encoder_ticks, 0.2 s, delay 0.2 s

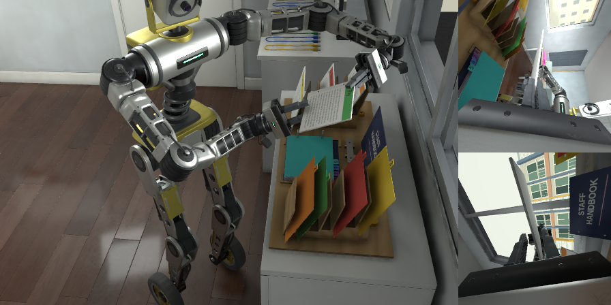R joints 59 4 -105 99 -64 -69 19, 408 177 1089, 70 59 40, 34 23 -91, 30. L joints 86 67 -90 70 -14 87 -23, 472 292 1140, -1 -97 -24, -34 -22 91, 3. Torso joints 468. Base. Camera 1175 -778 1894, -60 51 -62, 67 74 -5
2723,2094,857,3175,1323,1259,2264,30,3024,2807,1025,2839,1889,3035,1783,3,468,0,0,2048

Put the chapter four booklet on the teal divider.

2722,2095,856,3177,1323,1258,2263,0,3023,2807,1025,2839,1891,3036,1782,0,468,0,0,2048
